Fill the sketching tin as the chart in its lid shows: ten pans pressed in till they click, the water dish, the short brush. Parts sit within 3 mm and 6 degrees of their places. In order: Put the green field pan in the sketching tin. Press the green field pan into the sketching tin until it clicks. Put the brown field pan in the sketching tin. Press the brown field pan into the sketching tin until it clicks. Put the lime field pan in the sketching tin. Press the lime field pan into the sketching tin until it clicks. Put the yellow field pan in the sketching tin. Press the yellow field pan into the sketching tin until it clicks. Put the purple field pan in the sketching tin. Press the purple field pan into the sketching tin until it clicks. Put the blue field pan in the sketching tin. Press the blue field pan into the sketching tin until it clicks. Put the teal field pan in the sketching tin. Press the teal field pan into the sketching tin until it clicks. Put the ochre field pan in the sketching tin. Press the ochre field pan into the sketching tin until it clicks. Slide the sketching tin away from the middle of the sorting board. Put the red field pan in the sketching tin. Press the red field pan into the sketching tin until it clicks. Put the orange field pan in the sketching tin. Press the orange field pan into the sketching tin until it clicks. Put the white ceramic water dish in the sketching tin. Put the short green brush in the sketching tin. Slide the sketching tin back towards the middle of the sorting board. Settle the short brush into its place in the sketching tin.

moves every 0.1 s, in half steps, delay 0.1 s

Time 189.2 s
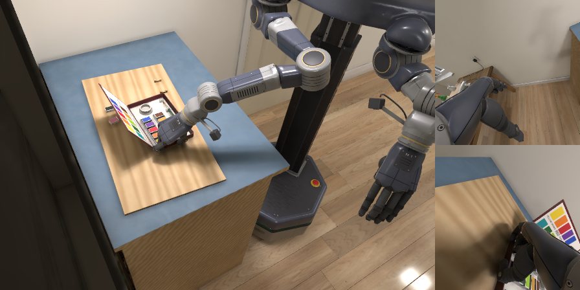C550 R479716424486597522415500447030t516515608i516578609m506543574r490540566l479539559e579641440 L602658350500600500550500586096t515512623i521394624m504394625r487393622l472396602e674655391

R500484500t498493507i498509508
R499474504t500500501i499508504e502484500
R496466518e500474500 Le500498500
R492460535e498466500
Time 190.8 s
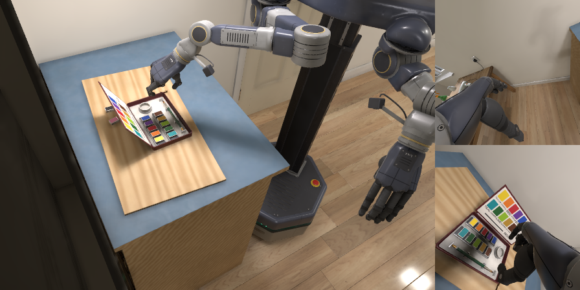C550 R471685456486597522415500447040t515509615i515584616m506543574r490540566l479539559e571623440 L602658350500600500550500586096t515512623i521394624m504394625r487393622l472396602e674655391

R500500502
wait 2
Rt501498502i500503503
Rt502492506i500510507
Rt501485508i500513508
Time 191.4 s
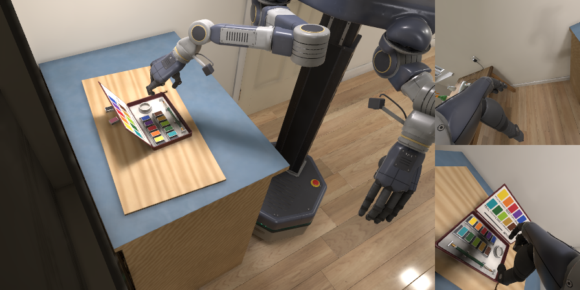C550 R471685457486597522415500447042t515508616i515586618m506543574r490540566l479539559e571622440 L602658350500600500550500586096t515512623i521394624m504394625r487393622l472396602e674655391

Rt495483506i500514505
Rt500488503
Rt501493500i500506499
Rt502497499
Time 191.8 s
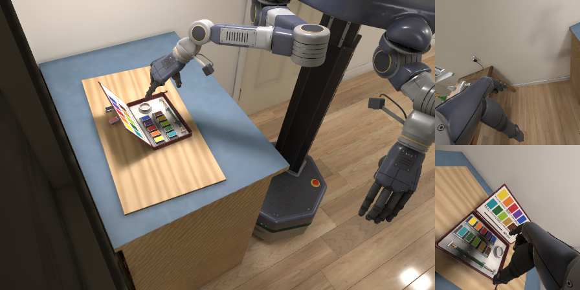C550 R471685457486597522415500447069t514490623i515603625m506543574r490540566l479539559e571622440 L602658350500600500550500586096t515512623i521394624m504394625r487393622l472396602e674655391

hold
R501502502t499503501i500496501
R508512502497500495500t499512502i500488501
R516526502494502490500t500517501
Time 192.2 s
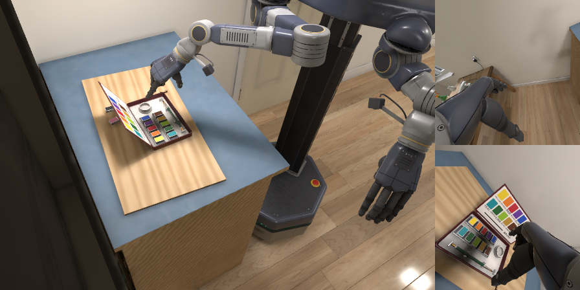C550 R471685457487597522415500447067t515489623i515599626m506543574r490540566l479539559e571622440 L602658350500600500550500586096t515512623i521394624m504394625r487393622l472396602e674655391

R517546506488504483500t500513500
R514564510483504475500t500509499i500493499e445496491
R511568515484502474500t500512500i500491500e432498490
R508560516485502478500t500514500i500490500e434506493
